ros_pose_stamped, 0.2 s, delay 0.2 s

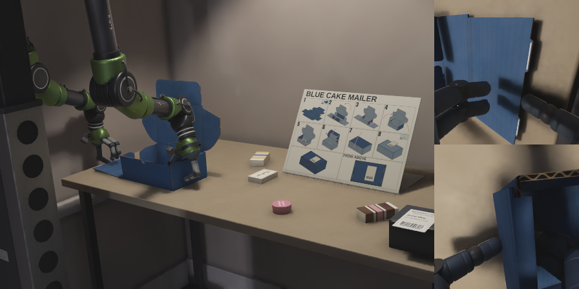R 395 -171 803, -9 22 -97, 7 97 21, 8, tips 0 -13 130, 12 12 131, -12 12 131. L 445 238 794, -2 -56 -83, 4 83 -56, 33, tips 0 25 129, 12 -25 131, -12 -25 131. Base. Camera -941 -1448 1423, 74 62 -26, 62 -78 -7
right_pose: {position: {x: 0.3947, y: -0.1713, z: 0.8026}, orientation: {x: -0.028, y: -0.992, z: -0.109, w: 0.050}}
right_gripper: {position: 0.0082}
right_thumb: {thumb_x: 0.0000, thumb_y: -0.0130, thumb_z: 0.1296}
right_index: {index_x: 0.0115, index_y: 0.0123, index_z: 0.1308}
right_middle: {middle_x: -0.0115, middle_y: 0.0124, middle_z: 0.1309}
left_pose: {position: {x: 0.4447, y: 0.2376, z: 0.7941}, orientation: {x: -0.022, y: -0.956, z: 0.292, w: 0.002}}
left_gripper: {position: 0.0328}
left_thumb: {thumb_x: 0.0000, thumb_y: 0.0246, thumb_z: 0.1290}
left_index: {index_x: 0.0115, index_y: -0.0253, index_z: 0.1307}
left_middle: {middle_x: -0.0115, middle_y: -0.0254, middle_z: 0.1308}
base: {forward: 0.0000, left: 0.0000, turn_left: 0.000}

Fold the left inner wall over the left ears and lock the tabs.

right_pose: {position: {x: 0.3945, y: -0.1718, z: 0.7987}, orientation: {x: -0.028, y: -0.992, z: -0.110, w: 0.050}}
right_gripper: {position: 0.0000}
right_thumb: {thumb_x: 0.0000, thumb_y: -0.0016, thumb_z: 0.1217}
right_index: {index_x: 0.0115, index_y: 0.0041, index_z: 0.1264}
right_middle: {middle_x: -0.0115, middle_y: 0.0037, middle_z: 0.1263}
left_pose: {position: {x: 0.4438, y: 0.2274, z: 0.7946}, orientation: {x: -0.022, y: -0.956, z: 0.293, w: 0.002}}
left_gripper: {position: 0.0353}
left_thumb: {thumb_x: 0.0000, thumb_y: 0.0268, thumb_z: 0.1297}
left_index: {index_x: 0.0115, index_y: -0.0260, index_z: 0.1313}
left_middle: {middle_x: -0.0115, middle_y: -0.0256, middle_z: 0.1308}
